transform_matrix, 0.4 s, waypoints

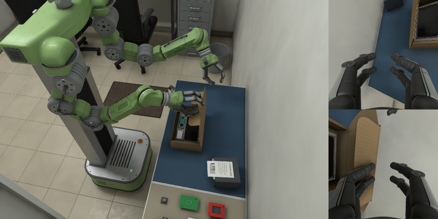R 581 -72 245, 88 28 -38, 35 17 92, 33, tips 18 -26 147, 18 24 147, -18 24 147, -18 -29 146. L 656 156 183, 50 -50 -71, -85 -15 -50, 32, tips 19 24 147, 18 -24 147, -18 -24 147, -18 24 147. Base. Camera 607 -771 1091, -16 60 -79, 98 21 -5
right matrix: -0.317 0.346 0.883 0.581 0.947 0.165 0.276 -0.072 -0.050 0.924 -0.380 0.245; gripper: 0.033; thumb: 0.018 -0.026 0.147; index: 0.018 0.024 0.147; middle: -0.018 0.024 0.147; ring: -0.018 -0.029 0.146
left matrix: -0.141 -0.855 0.499 0.656 -0.854 -0.151 -0.499 0.156 0.502 -0.496 -0.708 0.183; gripper: 0.032; thumb: 0.019 0.024 0.147; index: 0.018 -0.024 0.147; middle: -0.018 -0.024 0.147; ring: -0.018 0.024 0.147
base: 0.000 0.000 0.000

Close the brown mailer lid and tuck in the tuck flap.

right matrix: -0.385 0.450 0.806 0.599 0.922 0.140 0.362 -0.108 0.050 0.882 -0.469 0.272; gripper: 0.032; thumb: 0.018 -0.025 0.147; ring: -0.018 -0.039 0.148
left matrix: -0.140 -0.855 0.499 0.656 -0.854 -0.151 -0.498 0.157 0.501 -0.496 -0.709 0.183
